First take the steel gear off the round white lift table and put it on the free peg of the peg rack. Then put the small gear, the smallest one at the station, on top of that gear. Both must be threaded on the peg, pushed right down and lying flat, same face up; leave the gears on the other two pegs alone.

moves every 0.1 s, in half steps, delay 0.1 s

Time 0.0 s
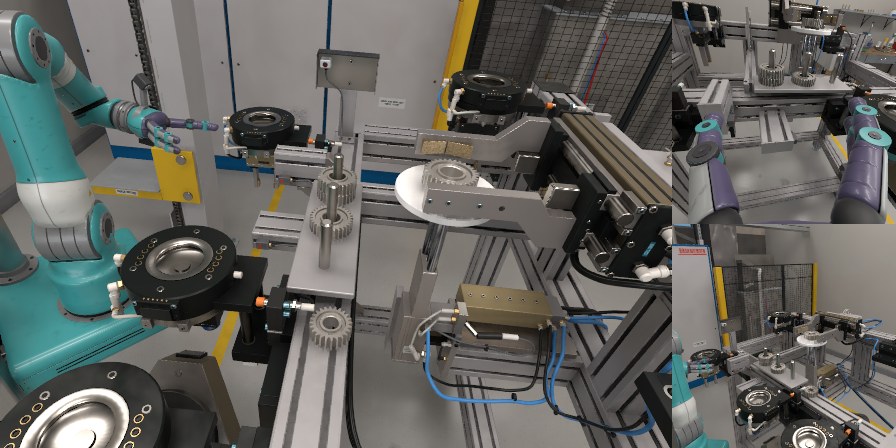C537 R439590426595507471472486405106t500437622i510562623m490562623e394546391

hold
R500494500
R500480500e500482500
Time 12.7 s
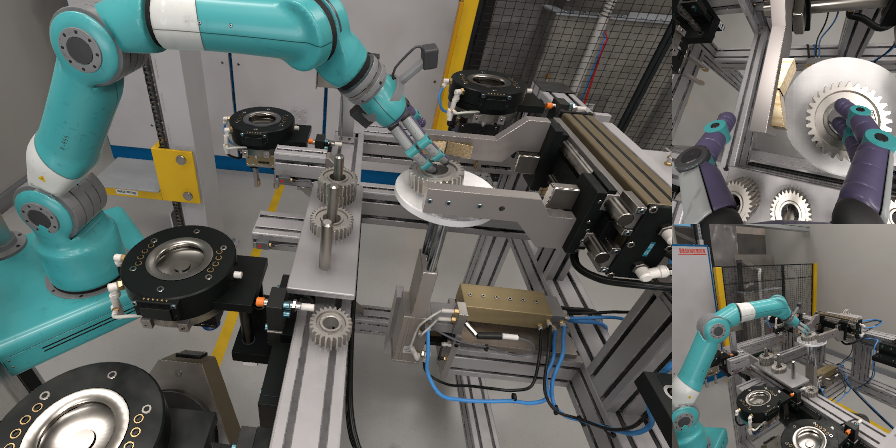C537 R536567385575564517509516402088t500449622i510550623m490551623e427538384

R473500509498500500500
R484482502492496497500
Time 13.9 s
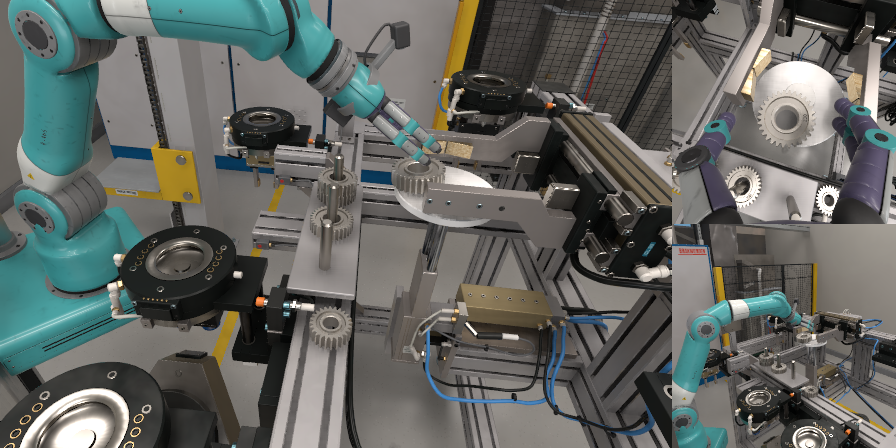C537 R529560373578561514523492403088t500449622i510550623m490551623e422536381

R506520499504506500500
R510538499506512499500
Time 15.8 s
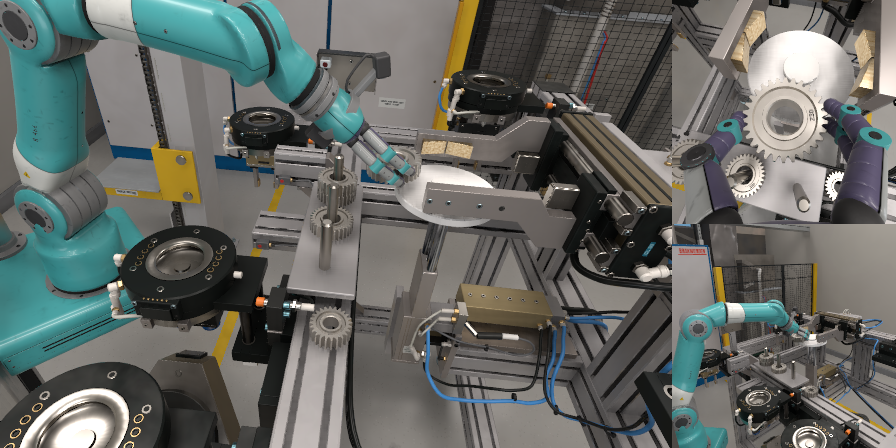C537 R521569371576564513520497402067t500460622i510541623m490541623e415533382

R429544464501492508500
R433542465501492508500
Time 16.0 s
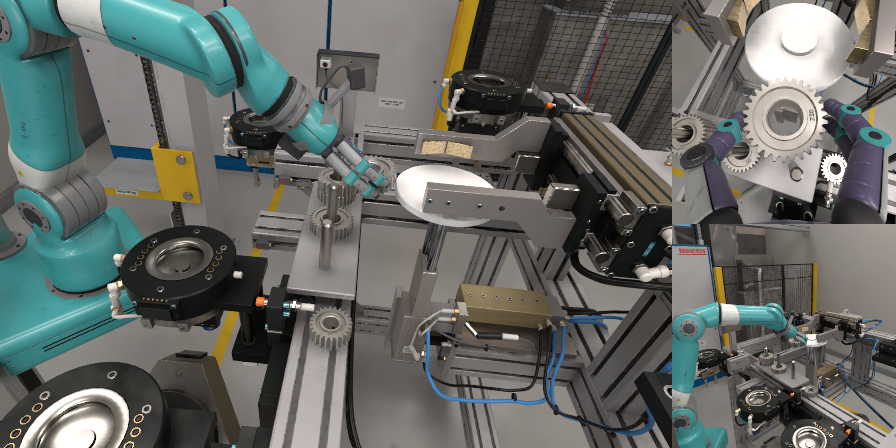C537 R513572367574566517523498403067t500460622i510541623m490541623e410532382

R447532472501494508500
R464522482501496506500
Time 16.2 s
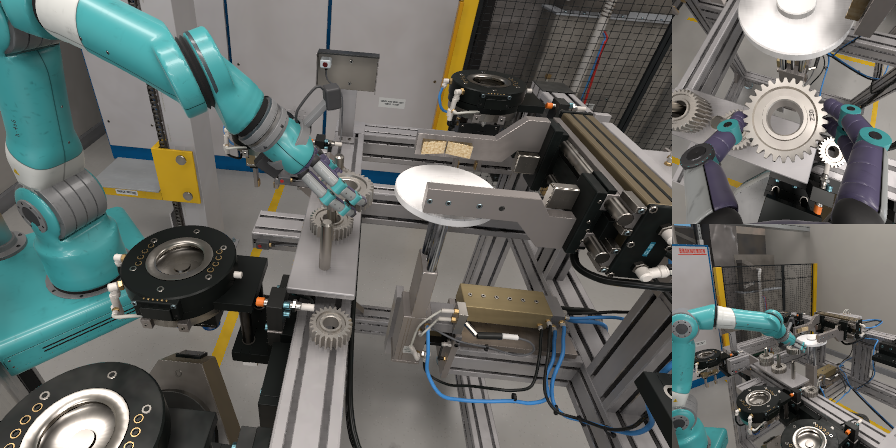C537 R506577364571568519526499404067t500460622i510541623m490541623e407531382

R481512490
hold
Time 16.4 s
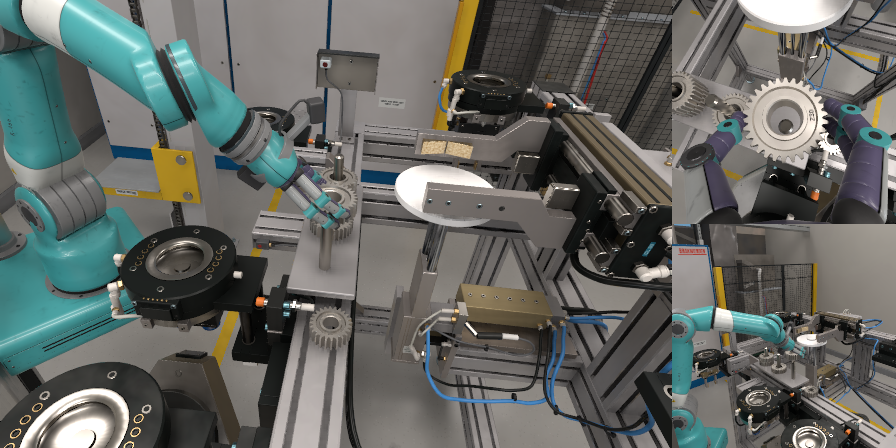C537 R501580362569569521528501404067t500460622i510541623m490541623e405531382

hold
hold
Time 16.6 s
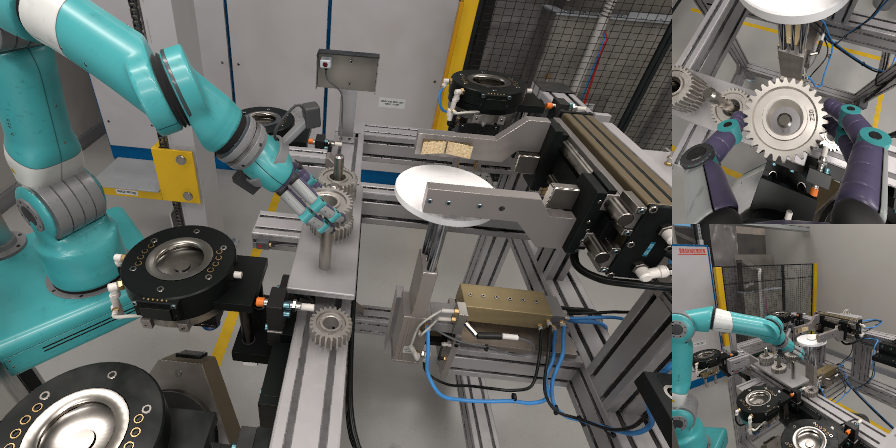C537 R501581361569569521528501404067t500460622i510541623m490541623e405531382

R502512502498500502500
R506528503
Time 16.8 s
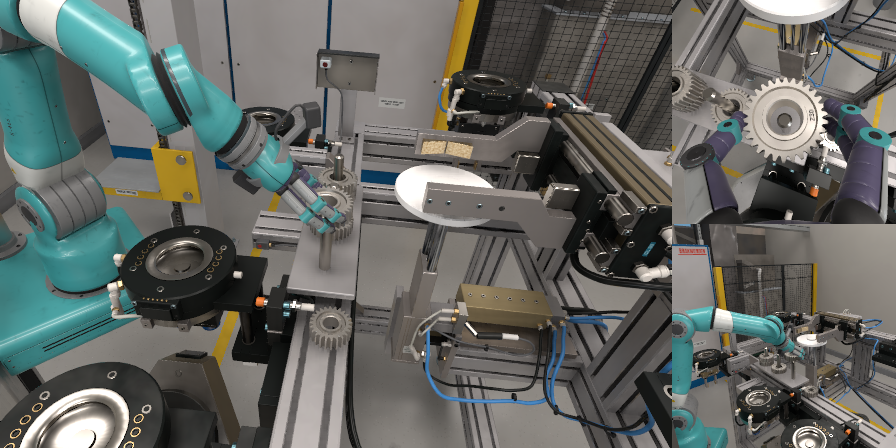C537 R501582361569570520528500404067t500460622i510541623m490541623e406531382

R506538503
R502542502
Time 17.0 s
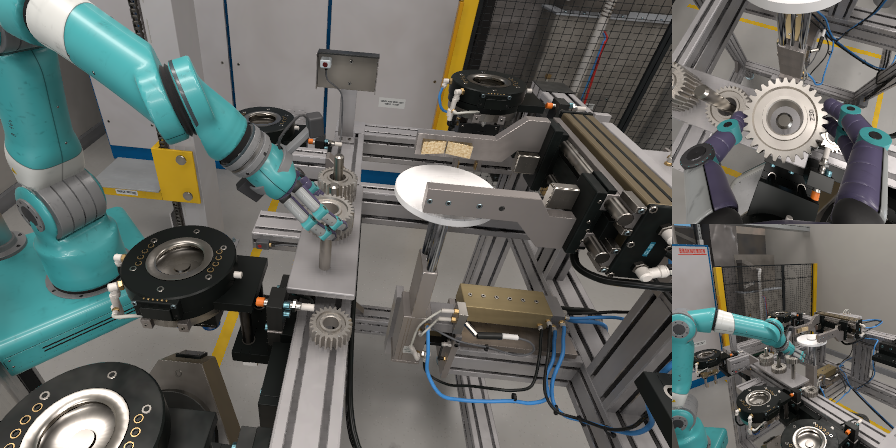C537 R502586362568570520528500404067t500460622i510541623m490541623e407531381

R498548502
R496554500
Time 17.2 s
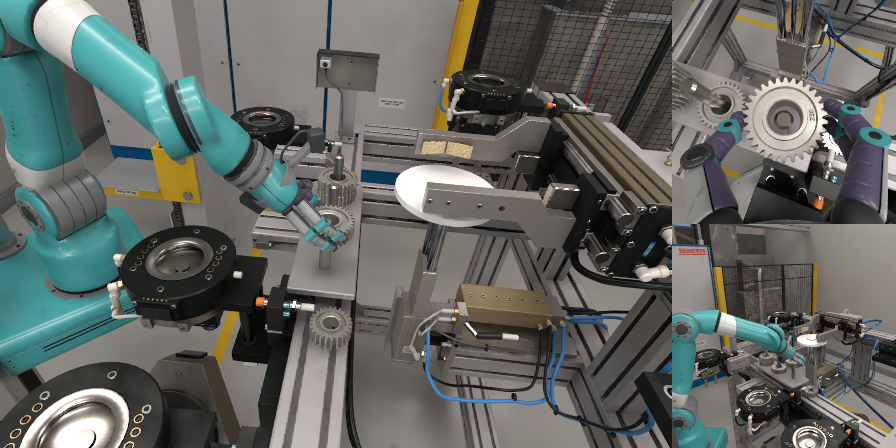C537 R502591362569570520528500404067t500460622i510541623m490541623e408532381

R498556500
R498554500
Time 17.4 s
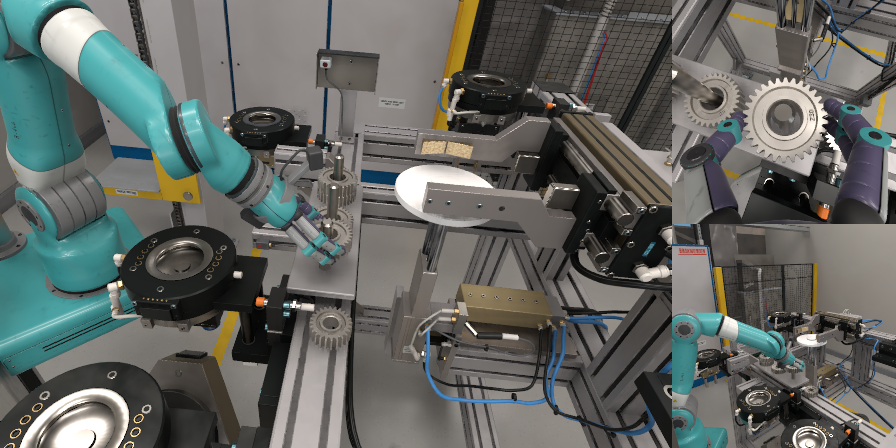C537 R502598362569570520528500404067t500460622i510541623m490541623e410532380

R498544500
R498534500
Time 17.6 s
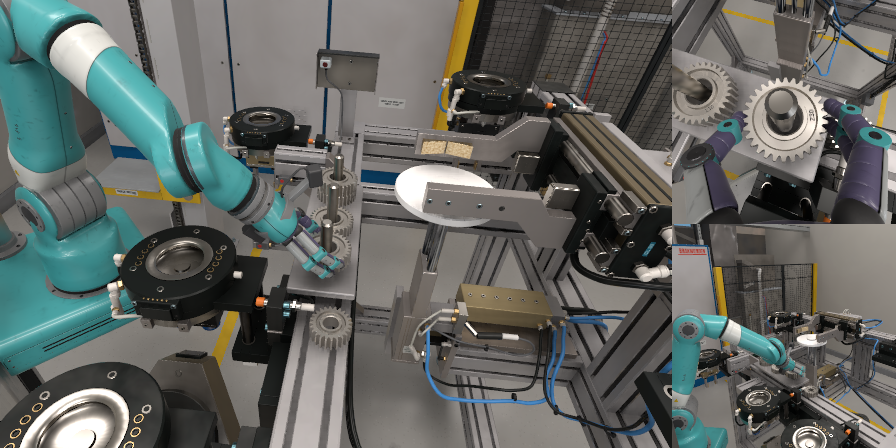C537 R502602362568570520528500404067t500460622i510541623m490541623e411533379

R498522500
R498512500
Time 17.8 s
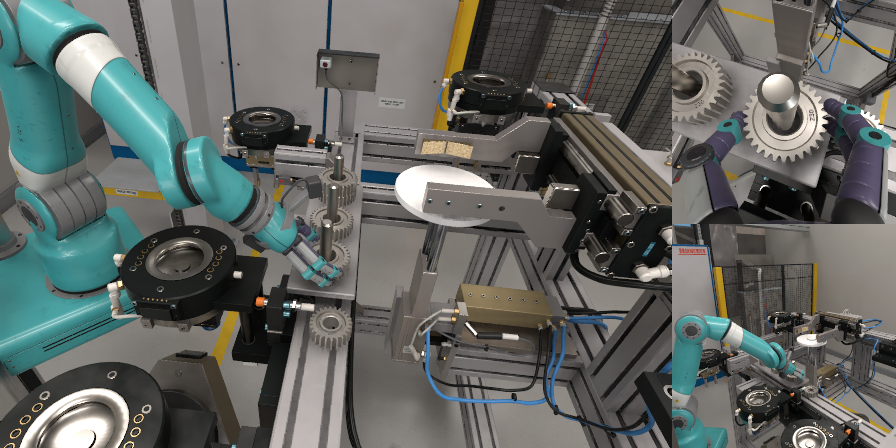C537 R502606362568570520528500404067t500460622i510541623m490541623e413533378

R498504500
hold
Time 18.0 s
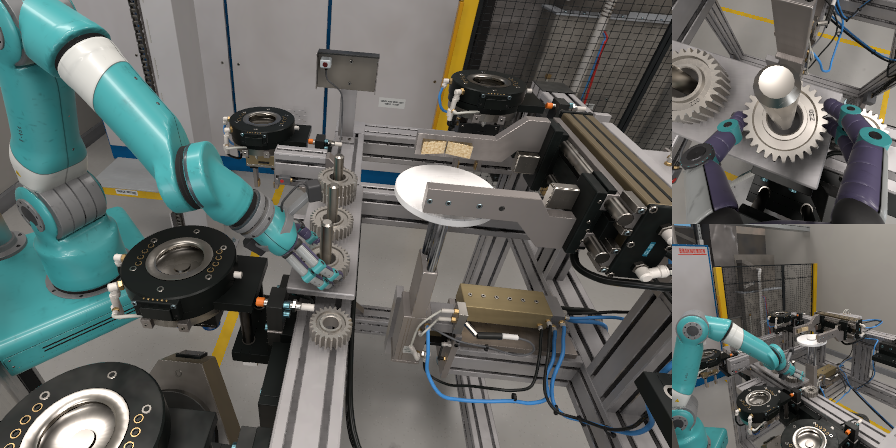C537 R502606362569570520528500404067t500460622i510541623m490541623e413533378

hold
R500504500t500518498i500485499m500486499
Rt500501500i500500501m500500501
Rt500499500i500502500m500502500
Rt500498500i500503500m500503500
hold
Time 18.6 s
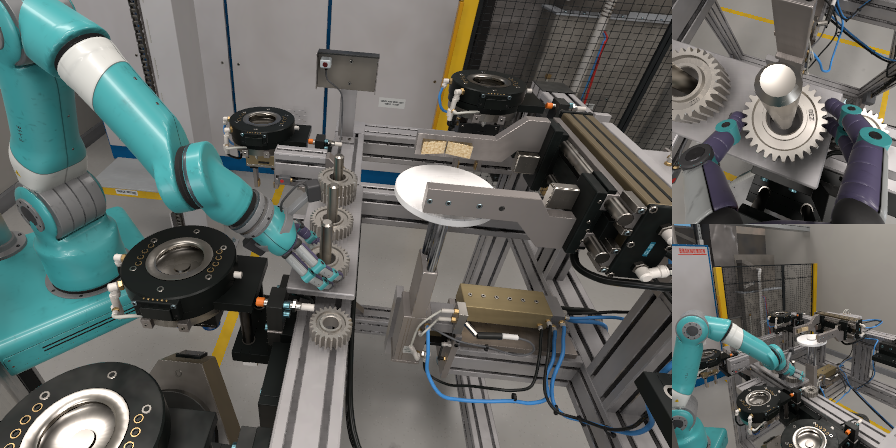C537 R502607362569570520528499404072t500457622i510544624m490543623e413533378

Rt500499500m500502500
Ri500499500m500502500
Ri500499500m500503500
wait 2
R486472495498502500500t500495500i500504500m500508500
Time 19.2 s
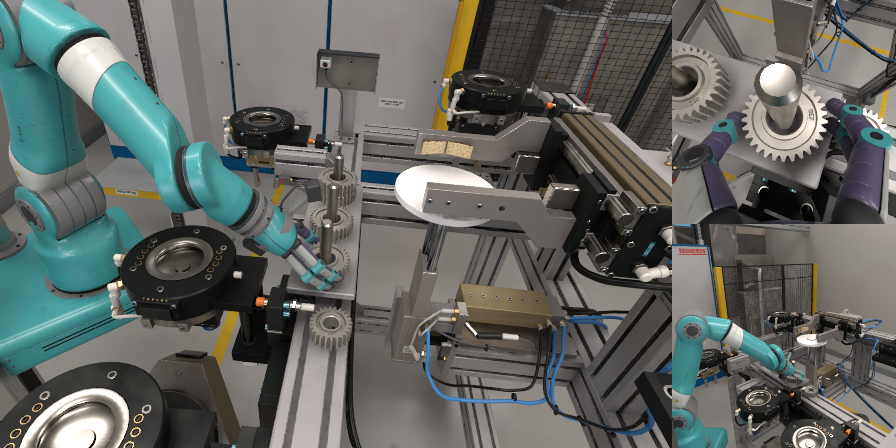C537 R502607362569570520528499404073t500456622i510543624m490543623e413533378

R475444485494502499500m500509500
R474440461492504501500t500487500i500512500m500513500
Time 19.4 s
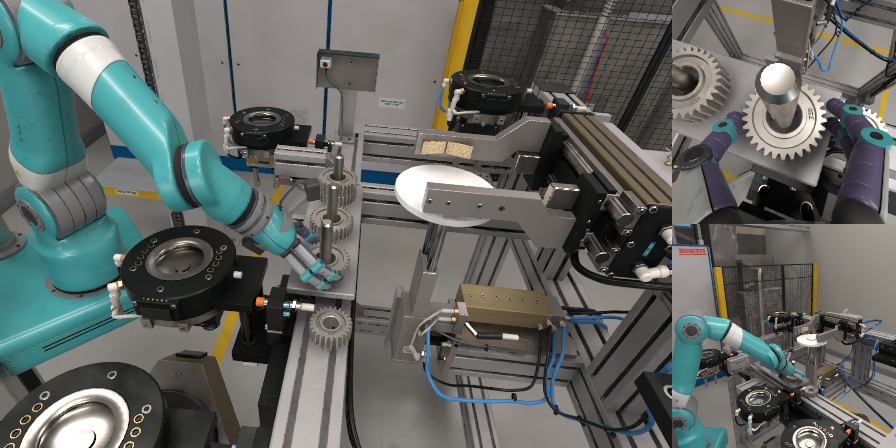C537 R501604361569570519527499404075t500455622i510544624m490546623e411533379

R483454432490506501500t500483500i500517500m500514500
R504486410490506501500
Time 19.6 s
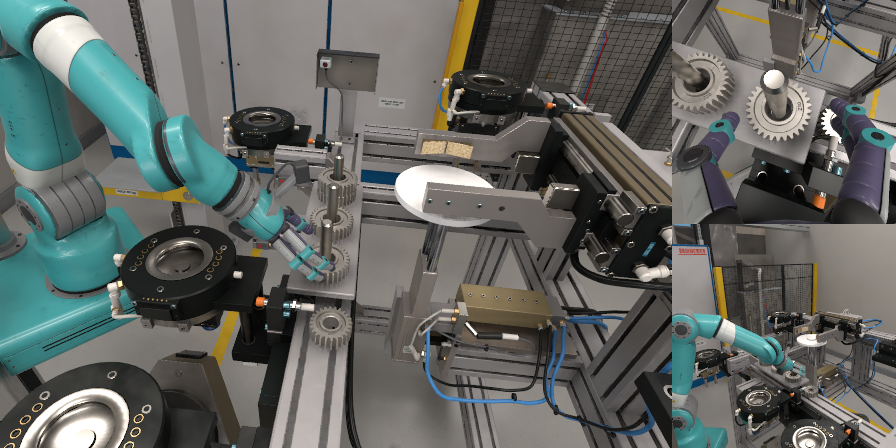C537 R498598358569570516526496404086t500450623i510548624m490552623e407532380

R518516401490504501500i500508499
R527532398492504501500
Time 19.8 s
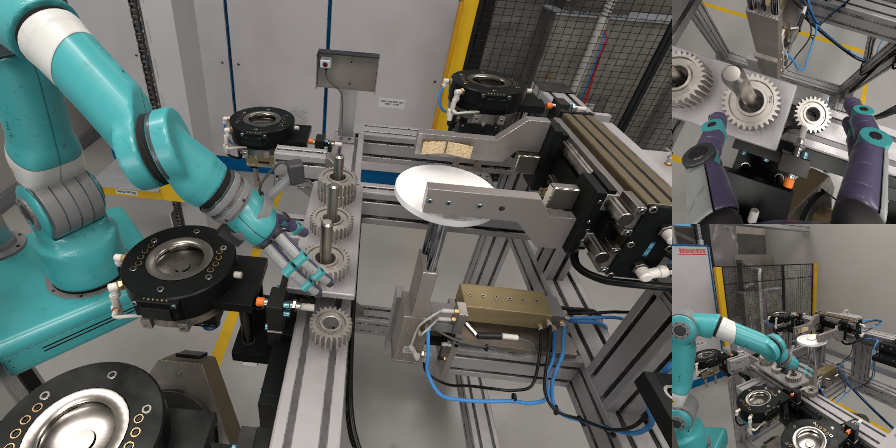C537 R497595348569571511524492403106t500438623i510561624m490562623e408532378

R526534402492506499500
R523528420492504499500
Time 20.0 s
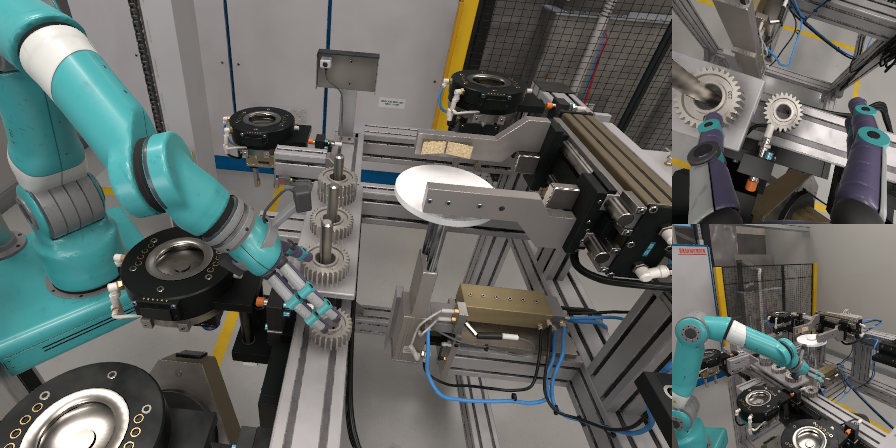C537 R500598337569572509523489403106t500436622i510563623m490563623e414535372

R516520445494504499500
R509510471496502500500
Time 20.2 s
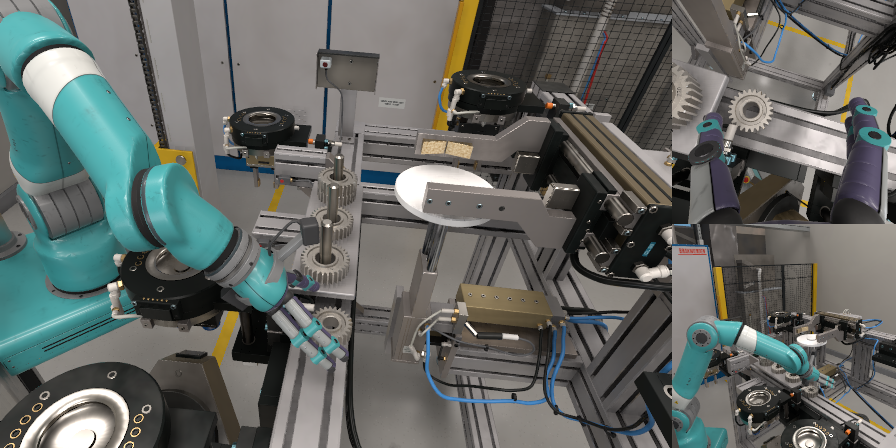C537 R503602326569572506522487403106t500436622i510563623m490563623e419538365

hold
R500500500
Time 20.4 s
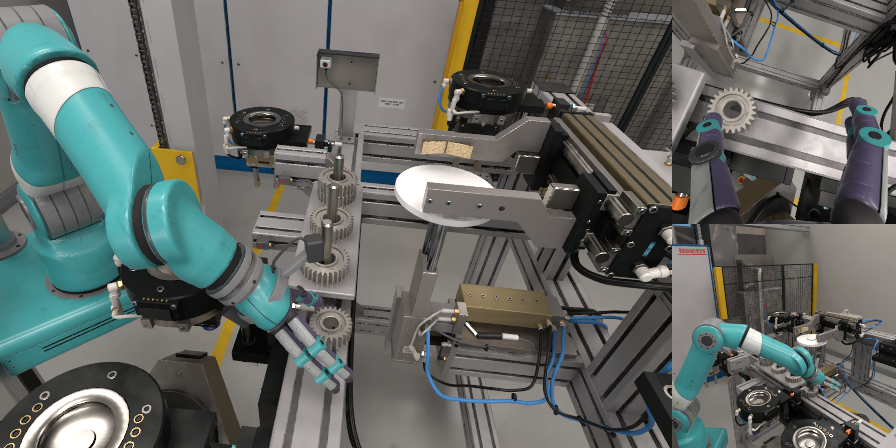C537 R504603324569572504521486403106t500436622i510563623m490563623e420539364

hold
R502502500
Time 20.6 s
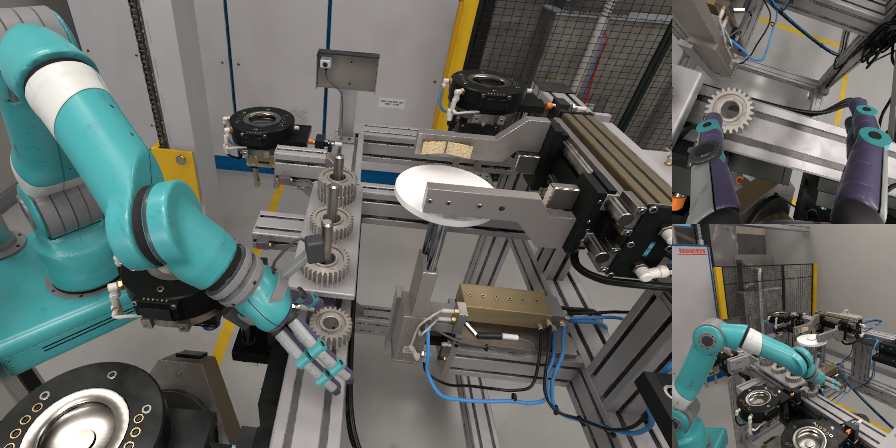C537 R503603324569572504521485403106t500436622i510563623m490563623e420539364

R512516503
R520530504
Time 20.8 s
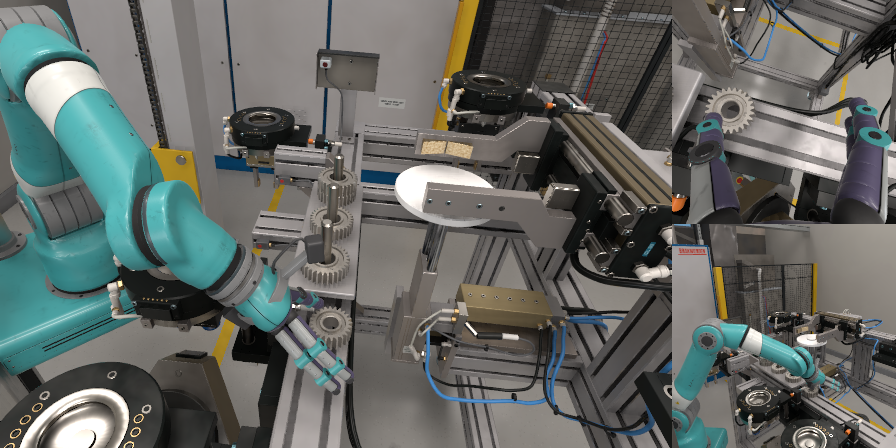C537 R504603324569572504521485403106t500436622i510563623m490563623e420539364

R521538506
R518536504
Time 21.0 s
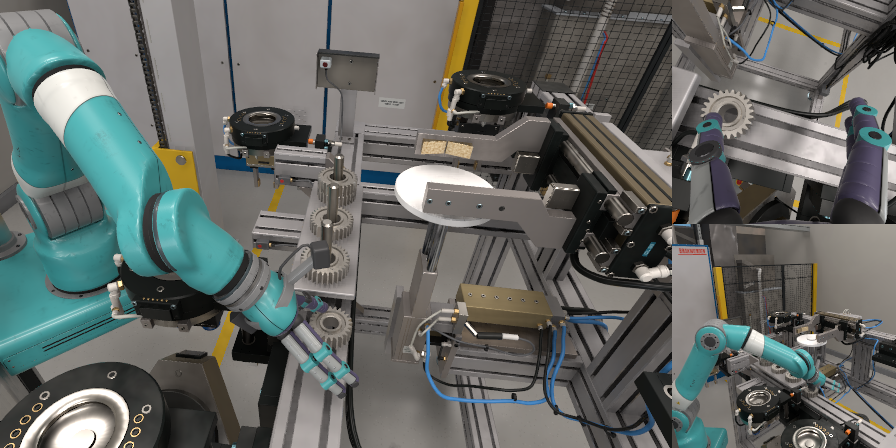C537 R506607325569572504521485403106t500436622i510563623m490563623e423541363

R512530503
R508524499
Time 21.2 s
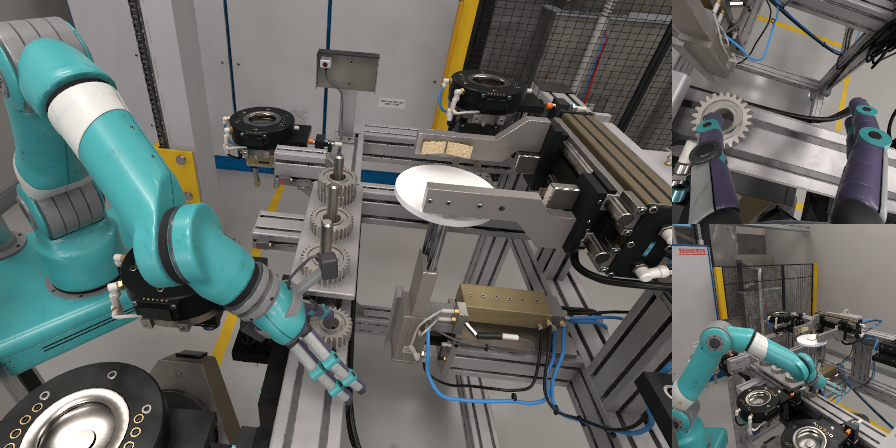C537 R508610325569572504521485403106t500436622i510563623m490563623e424541362

R500514484
R495504467
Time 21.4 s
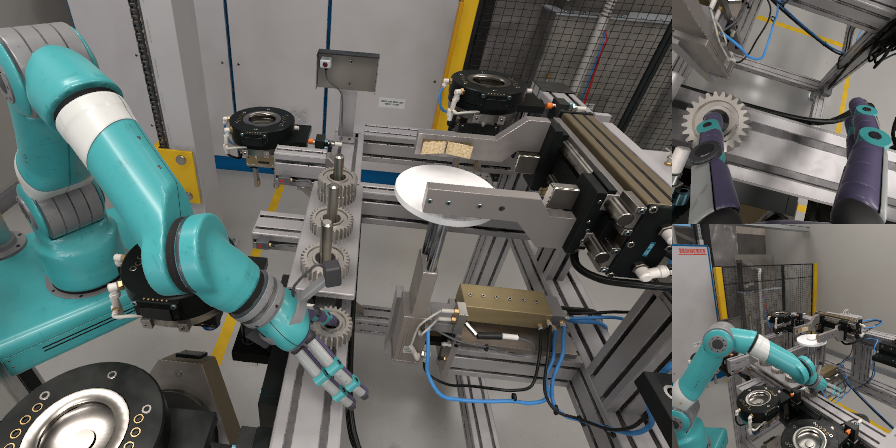C537 R509613325569572504521485403106t500436622i510563623m490563623e425543360

R492500457t500501500
R491500455t500502500
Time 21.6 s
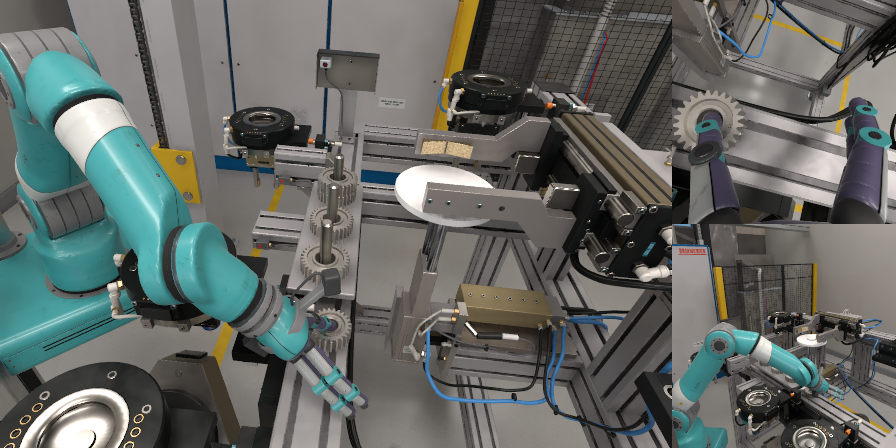C537 R508613321569572504521486403106t500434622i510563623m490563623e426544358

R492500457t500503501
R492500459
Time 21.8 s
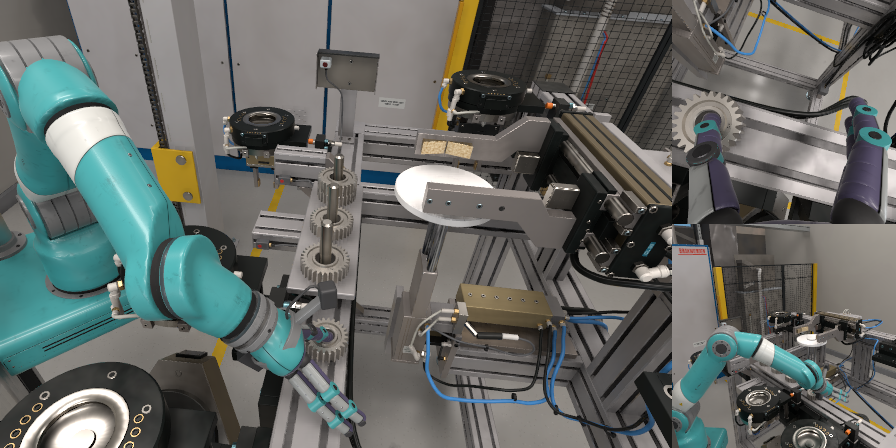C537 R507613316569572504521486403106t500435621i510563623m490563623e426546356

R492500461t500503501
R494496465500502498500i500496500m500495500
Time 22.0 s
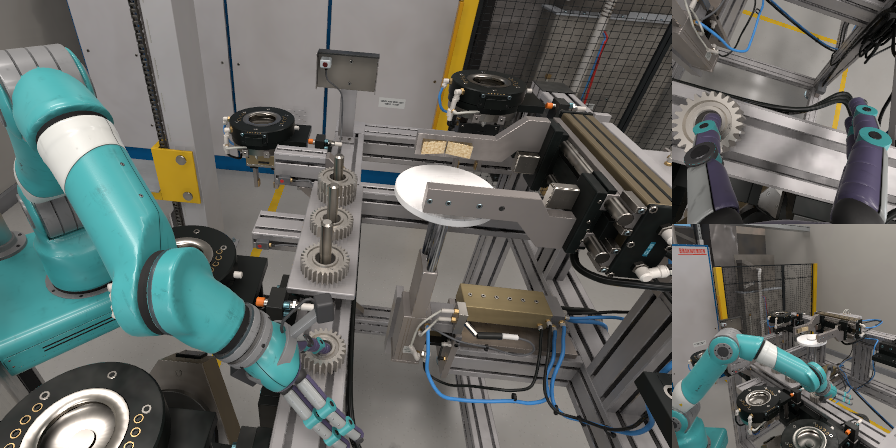C537 R506613313569572504521486403106t500435622i510563623m490563623e426546354

R496482479504508498500t500501500i500488500m500488500
R496468500506514499500i500488500
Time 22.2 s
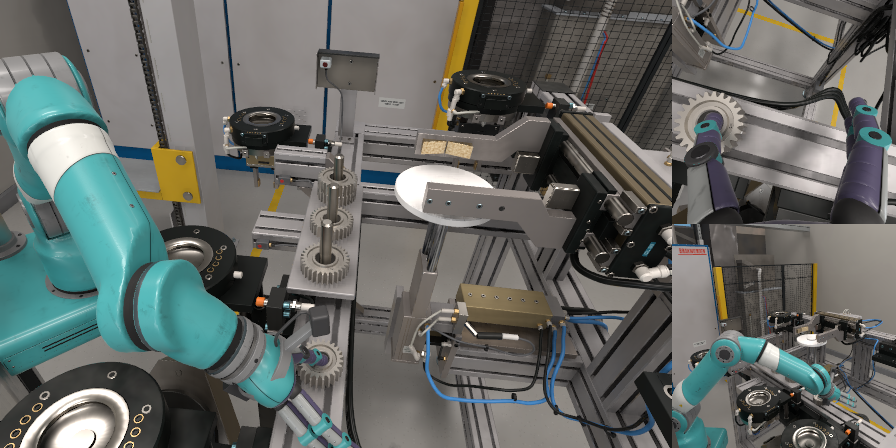C537 R505613309570572504521486403106t500437622i510562623m490562624e426548352

R489468529508520497500i500489499m500490499
R483476550512526497500t500502501i500498500m500497500
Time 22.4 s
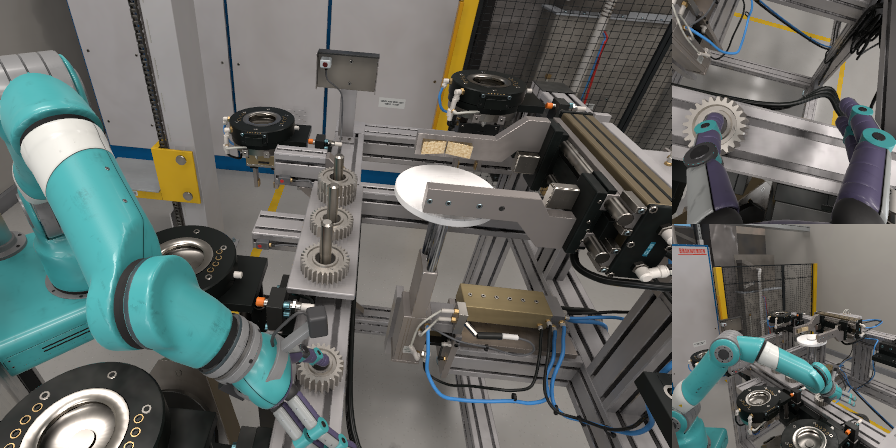C537 R505609309570571502514489402100t500437622i510551624m490552624e423544356

R477484562512528497500t500512503i500496501m500496501
R477490562512526497500t500504500i500497500m500497500
